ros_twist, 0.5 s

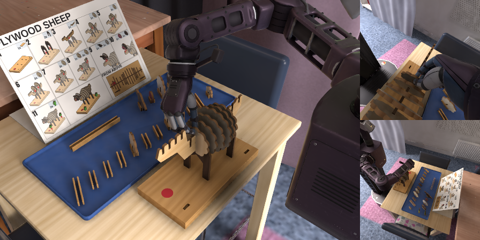R 371 18 175, -32 -22 -92, -9 98 -20, 2, tips 13 33 104, 18 48 103, 4 48 103, -8 34 55, -18 33 50. Base. Camera -8 492 712, 50 -57 -65, -75 -66 0

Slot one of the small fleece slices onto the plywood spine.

twist: {linear: {x: -0.001, y: -0.001, z: -0.004}, angular: {x: -0.05, y: 0.00, z: 0.00}}
gripper: {position: 0.000}
thumb: {thumb_x: 0.000, thumb_y: 0.000, thumb_z: 0.000}
index: {index_x: 0.000, index_y: 0.000, index_z: 0.000}
middle: {middle_x: 0.000, middle_y: 0.000, middle_z: 0.000}
ring: {ring_x: 0.000, ring_y: 0.000, ring_z: 0.000}
little: {little_x: 0.000, little_y: 0.000, little_z: 0.000}
cmd_vel: {linear: {x: 0.000, y: 0.000}, angular: {z: 0.000}}
